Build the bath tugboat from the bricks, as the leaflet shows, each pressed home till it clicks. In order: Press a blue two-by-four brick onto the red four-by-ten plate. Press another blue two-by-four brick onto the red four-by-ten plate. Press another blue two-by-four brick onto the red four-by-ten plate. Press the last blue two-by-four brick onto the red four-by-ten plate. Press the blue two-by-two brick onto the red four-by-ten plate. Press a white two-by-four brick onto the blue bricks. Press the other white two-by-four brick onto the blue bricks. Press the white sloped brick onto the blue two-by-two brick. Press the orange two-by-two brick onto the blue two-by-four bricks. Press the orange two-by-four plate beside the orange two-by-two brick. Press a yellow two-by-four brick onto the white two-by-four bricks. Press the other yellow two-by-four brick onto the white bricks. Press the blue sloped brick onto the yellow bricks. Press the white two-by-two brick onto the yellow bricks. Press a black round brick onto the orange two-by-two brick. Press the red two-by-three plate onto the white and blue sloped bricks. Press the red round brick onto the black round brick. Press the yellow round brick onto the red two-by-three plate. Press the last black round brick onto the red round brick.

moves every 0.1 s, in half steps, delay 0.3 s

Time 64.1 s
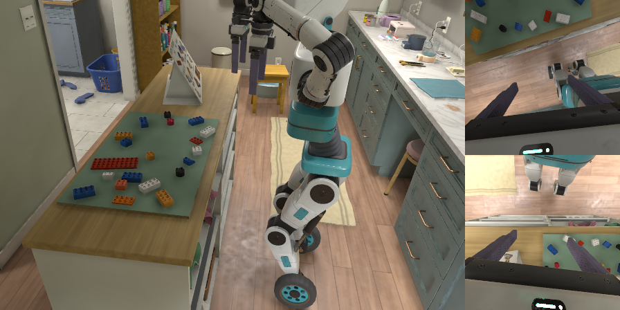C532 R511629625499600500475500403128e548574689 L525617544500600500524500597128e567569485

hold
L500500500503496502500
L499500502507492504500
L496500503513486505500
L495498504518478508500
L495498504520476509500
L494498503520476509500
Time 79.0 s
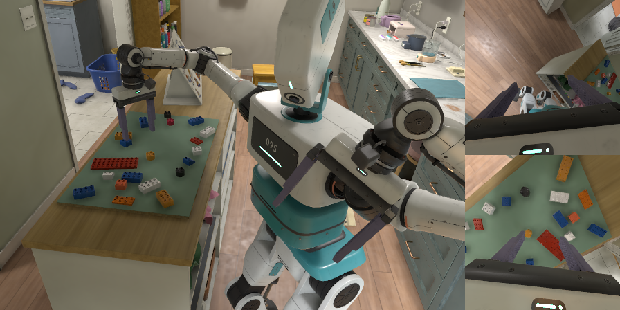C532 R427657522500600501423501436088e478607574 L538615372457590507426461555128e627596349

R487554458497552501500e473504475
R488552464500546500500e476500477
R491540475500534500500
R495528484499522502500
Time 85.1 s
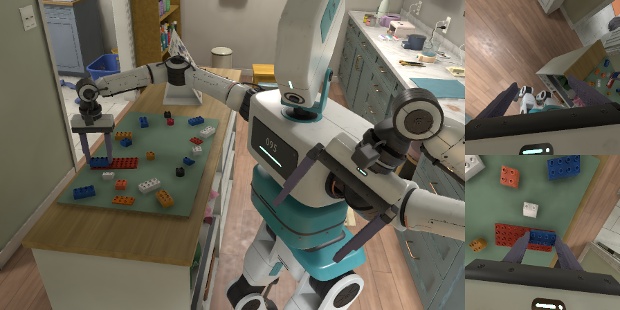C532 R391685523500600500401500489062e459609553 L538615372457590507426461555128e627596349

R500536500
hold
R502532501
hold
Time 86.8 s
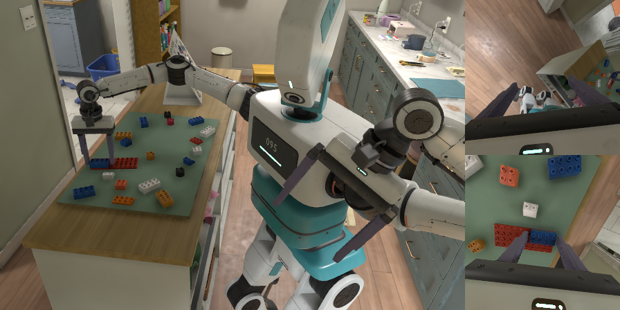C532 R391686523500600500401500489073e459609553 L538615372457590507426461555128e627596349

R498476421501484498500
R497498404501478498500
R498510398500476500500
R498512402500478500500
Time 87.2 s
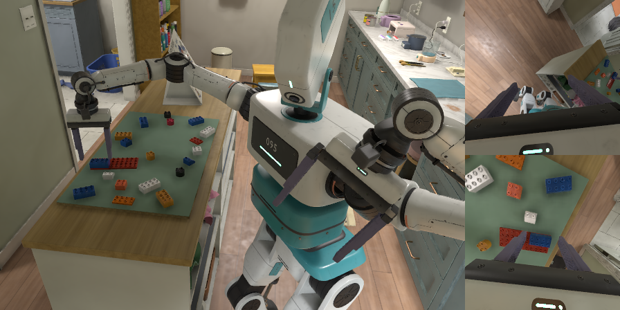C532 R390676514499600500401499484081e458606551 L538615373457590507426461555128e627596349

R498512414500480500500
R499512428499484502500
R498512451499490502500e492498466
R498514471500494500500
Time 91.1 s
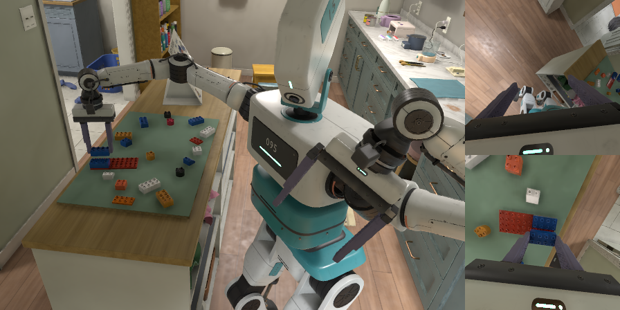C532 R390680531500600500401500489062e461608556 L538615372457590507426461555128e627596349

R500502500
R501510498
R499518497
R499522497
R499520497
R501516498
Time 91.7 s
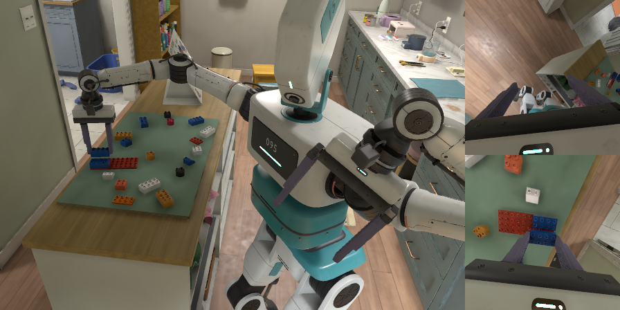C532 R390681531500600500401500489062e461608556 L538615372457590507426461555128e627596349

R500512500
R500516500
R500522500
R499530502
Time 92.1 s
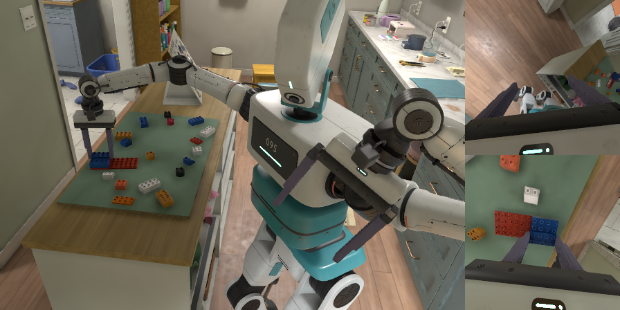C532 R390685530500600500401500489062e460610556 L538615372457590507426461555128e627596349

R499536502499500497500
R499536502
hold
hold
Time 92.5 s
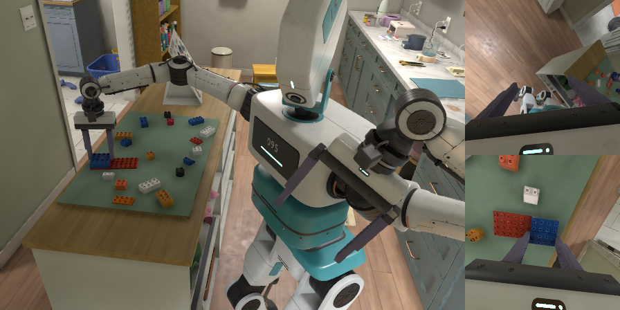C532 R390686530499600500401499489062e460610555 L539615372457590507426461555128e627596349

R499516502
R499504502500500500511
R500500500
hold
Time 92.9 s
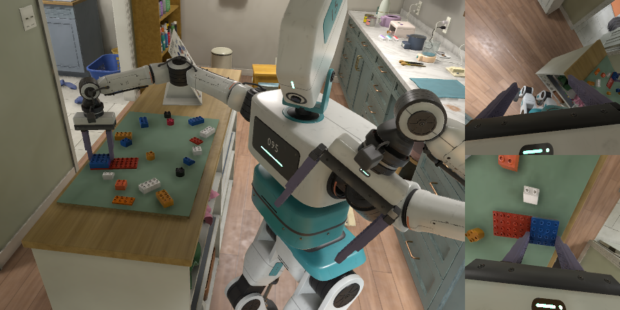C532 R390687530500600500401500489062e459611555 L539615372457590507426461555128e627596349

hold
hold
hold
R500496500500500500508
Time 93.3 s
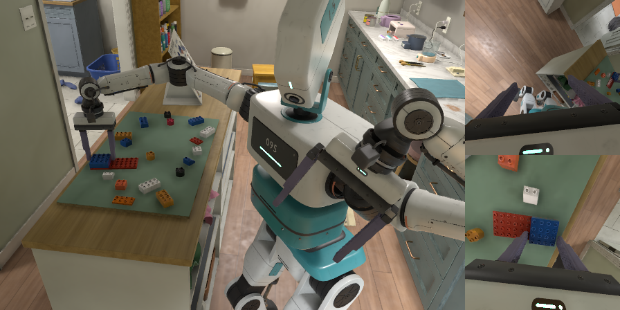C532 R390687530500600500401500489073e460610555 L538615372457590507426461555128e627596349

R500478500
R503456504
R514438517500498500500
R531434531500496500500
R550458553500492500500e548496557
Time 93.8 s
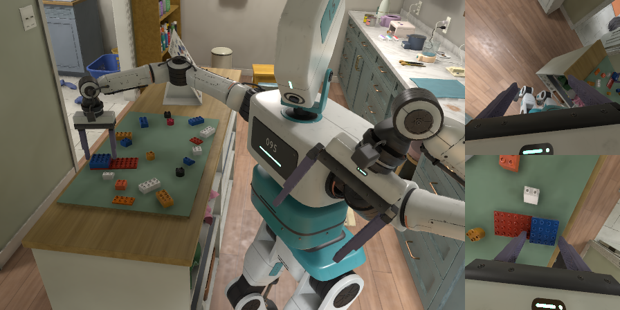C532 R390685530500600500401500489081e460610555 L538615372457590507426461555128e627596349

R567490572501488498500
R575506579499486497500
R577508580498486499500
R577508580500486500500
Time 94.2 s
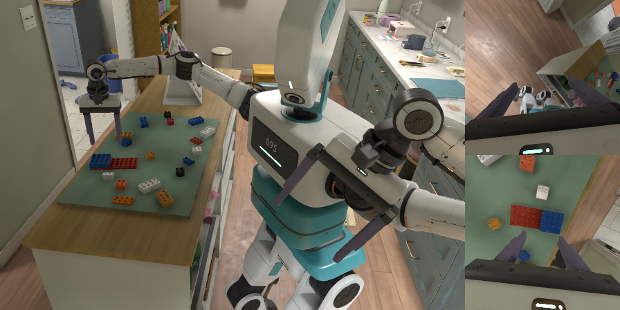C532 R394673535499600500401499486081e467608564 L538615372457590507426461555128e627596349

R574508581501484498500
R574506581501484498500
R574508581501486498500
R575508579501486498500
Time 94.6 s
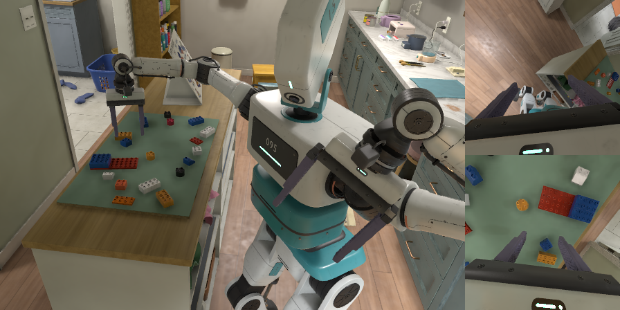C532 R413674555499600499403499475081e484619579 L538615373457590507426461555128e627596349

R575508579501486498500e574528519
R577508580501486498500e577506518
R576508582501484498500e578490516
R574506581501484498500e580480513
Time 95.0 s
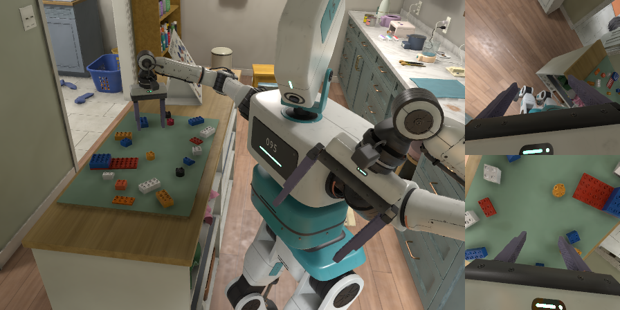C532 R429675573499600499407499464081e500632585 L538615373457590507426461555128e627596349

R572506580501486498500e582466509
R573508578501486498500e575456505
R571506577501486498500e573454500
R564506570502488501500e559468497
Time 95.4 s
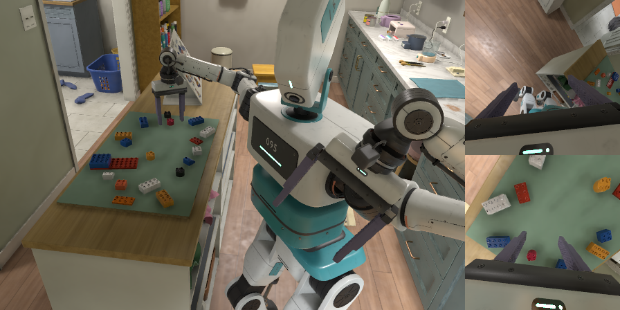C532 R446677591500600499412499453081e518631589 L538615372457590507426461555128e627596349

R554508558502490501500e544490495
R538512542500492500500e525502496
R525514525e513504498
R512510511
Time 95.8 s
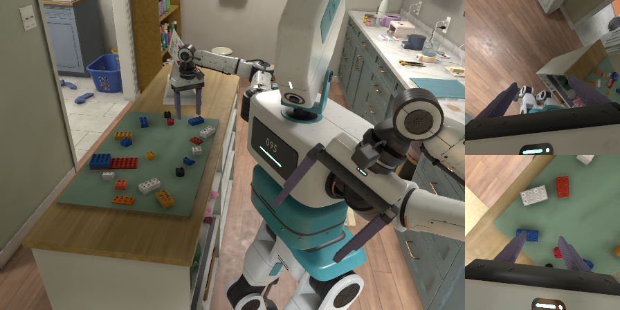C532 R462678607500600500417500444081e534622589 L538615373457590507426461555128e627596349

hold
hold
hold
hold
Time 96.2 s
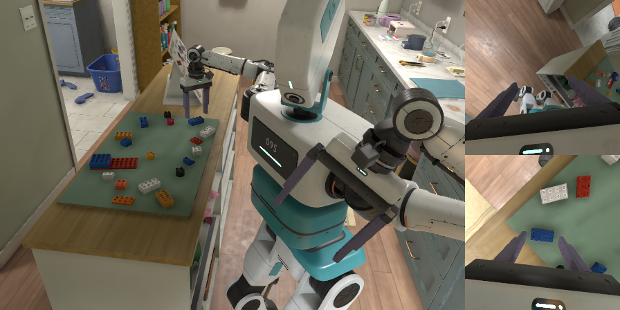C532 R468681614500600500419500441081e538623588 L538615373457590507426461555128e627596349

R497520501500498500497
R496540503
R496536503
R499524502
hold
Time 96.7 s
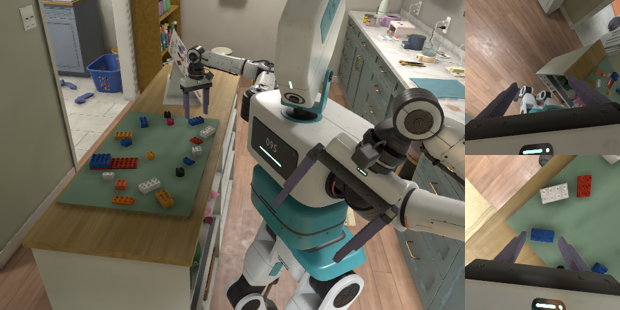C532 R468682614500600500420500441081e538623588 L538615372457590507426461555128e627596349

hold
R500500500
R500500500500500500474
hold
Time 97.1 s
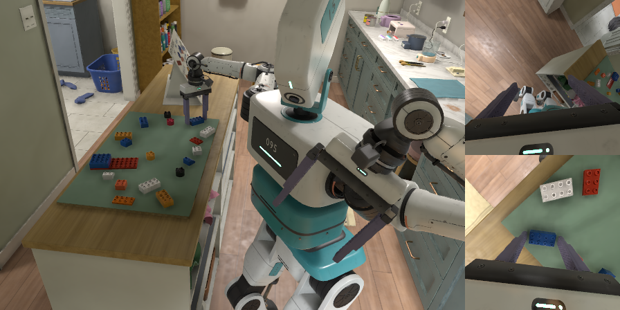C532 R468688614500600500420500440078e538624588 L538615372457590507426461555128e627596349

hold
hold
hold
hold
hold
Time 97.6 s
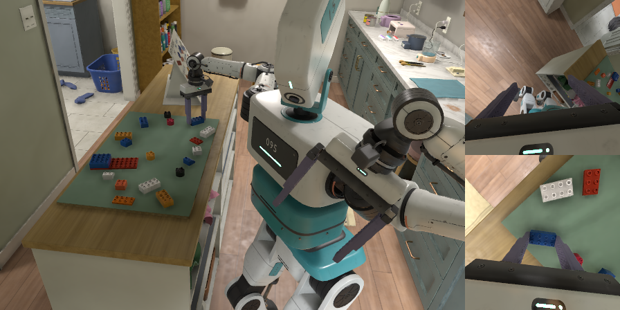C532 R468688614500600500420500440062e538624588 L538615372457590507426461555128e627596349

hold
R499480497e497500501
R493460492500504500500e495494502
R479454472500520500500e485492503
R463458452501536498500e472488505
R452472439501544498500e468472507
R450488430498548499500e464474503
